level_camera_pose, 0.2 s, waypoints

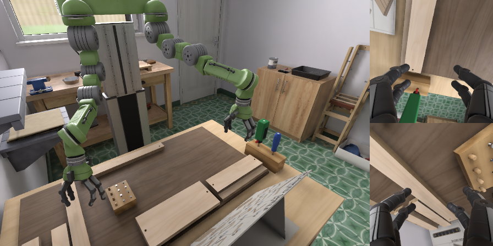R -397 617 466, 2 94 -34, 100 -2 0, 104, tips 19 -48 147, 18 72 147, -18 41 147, -18 -43 147. L 244 502 740, 0 100 0, -73 0 68, 89, tips 18 52 147, 18 -52 147, -18 -52 147, -18 52 147. Base. Camera 700, -1 52 86, 100 1 0
R401654367502594466600498500104t500500500i500500500m500500500r500500500 L561625435500600500427500568089t500500500i500500500m500500500r500500500 B500500500

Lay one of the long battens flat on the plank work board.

R394658365518592466589500546084t500509499i500479504m500481497r500520497 L561625435501600500428501569089
